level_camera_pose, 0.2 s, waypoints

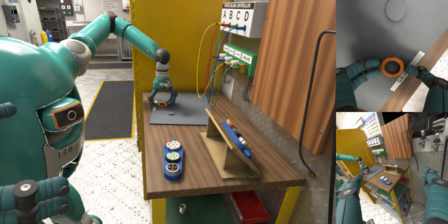R -146 128 177, 69 14 71, 68 19 -70, 126, tips 0 -75 146, 12 74 147, -12 74 147. L -22 433 956, 1 100 0, -90 1 -43, 49, tips 0 34 130, 12 -32 131, -12 -33 131. Base. Camera 445, 1 44 90, 100 -1 0
R463532294569514571568519430126t500500500i500500500m500500500 L495608489501600500410501457049t500500500i500500500m500500500 B500500500

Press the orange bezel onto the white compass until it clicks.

Lm500500501
